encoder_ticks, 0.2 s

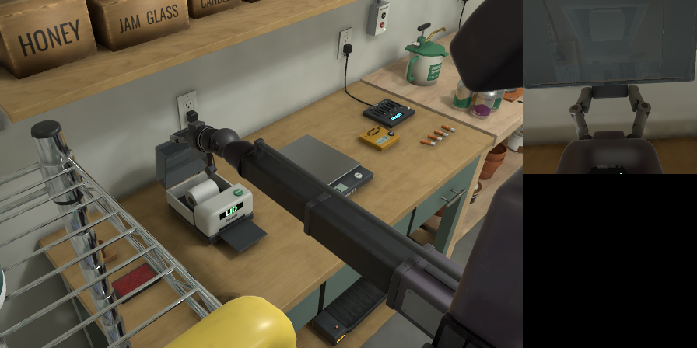R joints -87 195 195 15 -18 -16, 84 1055 230, -3 95 -30, -100 -4 -1, 50. Torso joints 689. Camera -477 114 928, 53 58 -62, 74 -68 -1
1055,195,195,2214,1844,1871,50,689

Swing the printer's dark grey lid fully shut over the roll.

1060,176,176,2252,1837,1828,44,686
